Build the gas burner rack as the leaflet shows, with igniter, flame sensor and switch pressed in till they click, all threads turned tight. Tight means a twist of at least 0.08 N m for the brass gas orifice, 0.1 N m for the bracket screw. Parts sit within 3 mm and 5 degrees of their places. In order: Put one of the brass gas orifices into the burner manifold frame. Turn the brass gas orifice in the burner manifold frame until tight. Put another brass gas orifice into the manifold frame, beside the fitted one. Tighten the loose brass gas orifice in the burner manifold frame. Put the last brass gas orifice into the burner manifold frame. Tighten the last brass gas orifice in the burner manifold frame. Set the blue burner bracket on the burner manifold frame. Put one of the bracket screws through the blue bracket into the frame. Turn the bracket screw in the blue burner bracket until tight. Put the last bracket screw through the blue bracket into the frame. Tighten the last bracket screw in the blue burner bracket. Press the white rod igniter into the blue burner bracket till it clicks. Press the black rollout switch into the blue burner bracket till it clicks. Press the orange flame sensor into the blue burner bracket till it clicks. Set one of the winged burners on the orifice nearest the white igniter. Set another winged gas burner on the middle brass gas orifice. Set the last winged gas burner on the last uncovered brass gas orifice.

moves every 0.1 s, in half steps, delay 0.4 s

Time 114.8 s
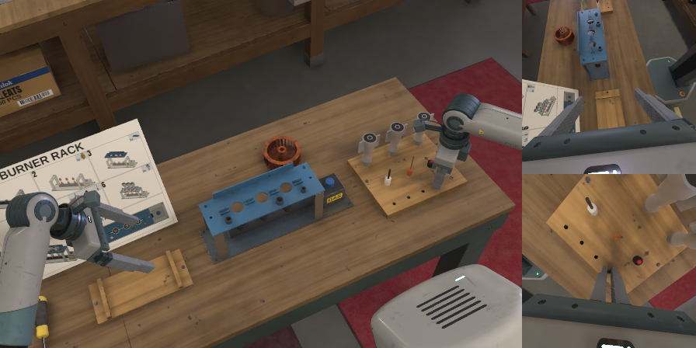C552 R608786461500600500546500589010e673710406 L427745395551583523541500409120e394716299

R500476498500482500500
R498452498500460500500
R489422496500434500500e493468509
R474406490500414500500
R445406483500398500500
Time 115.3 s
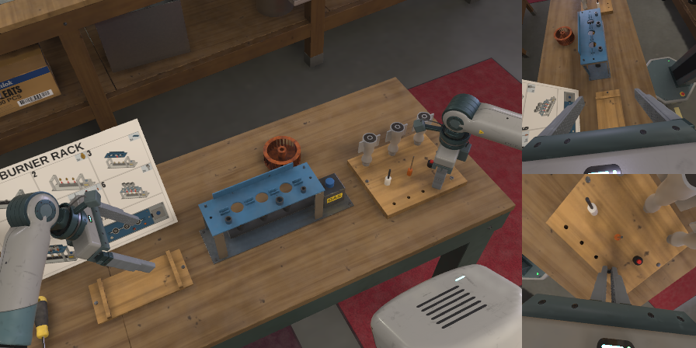C552 R608786461500600500546500589010e673710406 L427745395551583523541500409120e394715299

R417414473500388500500
R391426467500384498500
R379432463500382498500
R372436462500382498500
